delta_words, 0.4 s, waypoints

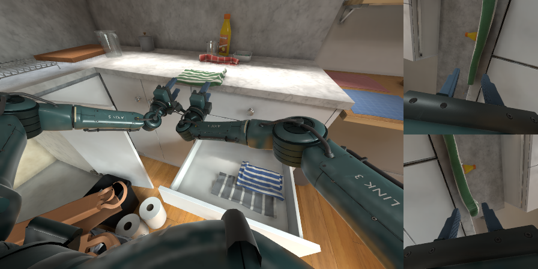R 24 236 533, 35 -27 90, -9 -96 -25, 44. L -115 237 582, 33 -27 90, 8 96 25, 44. Base. Head 12 42. Camera 1141, 0 67 74, 100 0 0

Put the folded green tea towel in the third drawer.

R right 14 up 14 away 41 tipnear 3 tipleft 1 L right 16 up 16 away 40 tipnear 3 tipleft 1 B500500500 E501500
